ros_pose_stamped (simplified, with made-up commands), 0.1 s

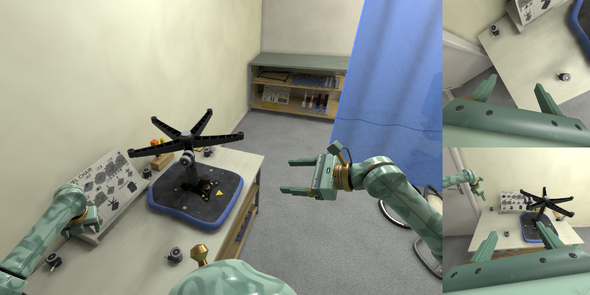R 491 -169 1299, 51 78 -37, 86 -43 27, 81. L 524 502 1068, 21 28 -94, 36 -91 -19, 80. Base. Camera -2 9 1745, 82 1 -57, -3 -100 -5
right_pose: {position: {x: 0.4914, y: -0.1690, z: 1.2991}, orientation: {x: -0.661, y: -0.498, z: -0.528, w: 0.192}}
right_gripper: {position: 0.0810}
left_pose: {position: {x: 0.5245, y: 0.5015, z: 1.0678}, orientation: {x: -0.969, y: -0.171, z: -0.128, w: 0.123}}
left_gripper: {position: 0.0801}
base: {forward: 0.0000, left: 0.0000, turn_left: 0.000}

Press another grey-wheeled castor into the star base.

right_pose: {position: {x: 0.4914, y: -0.1699, z: 1.2990}, orientation: {x: -0.661, y: -0.498, z: -0.528, w: 0.192}}
left_pose: {position: {x: 0.5244, y: 0.5008, z: 1.0682}, orientation: {x: -0.969, y: -0.171, z: -0.128, w: 0.123}}
base: {forward: -0.0195, left: 0.0265, turn_left: -0.039}
